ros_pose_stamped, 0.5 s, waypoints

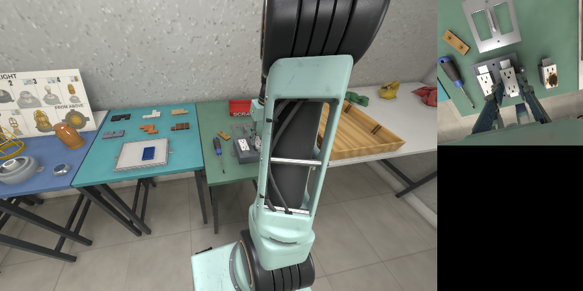R 434 -180 79, 0 0 -100, -9 -100 0, 32. Base. Camera -2 114 550, 68 -18 -71, -26 -97 0
pose: {position: {x: 0.4340, y: -0.1804, z: 0.0789}, orientation: {x: 0.999, y: -0.046, z: -0.002, w: 0.002}}
gripper: {position: 0.0325}
base: {forward: 0.0000, left: 0.0000, turn_left: 0.000}

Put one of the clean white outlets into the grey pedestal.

pose: {position: {x: 0.4341, y: -0.1804, z: 0.0681}, orientation: {x: 0.999, y: -0.046, z: -0.001, w: 0.002}}
gripper: {position: 0.0477}
